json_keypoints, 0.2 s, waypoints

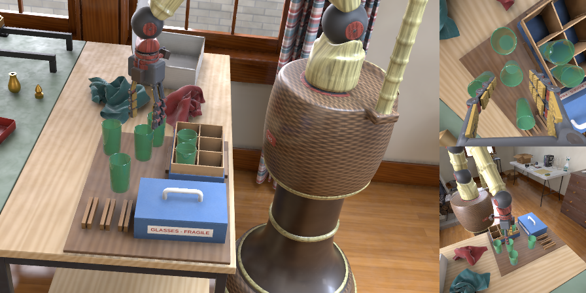R 594 -48 914, -1 1 -100, -64 77 1, 71. Camera 928 1211 1729, -34 -75 -57, -93 35 11
{"arm": {"points": [594.3, -48.5, 1033.8, 622.5, -82.8, 913.5, 564.7, -12.9, 914.2]}}

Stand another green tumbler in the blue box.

{"arm": {"points": [595.4, -49.5, 1024.1, 624.4, -84.3, 904.1, 566.7, -14.3, 904.1]}}
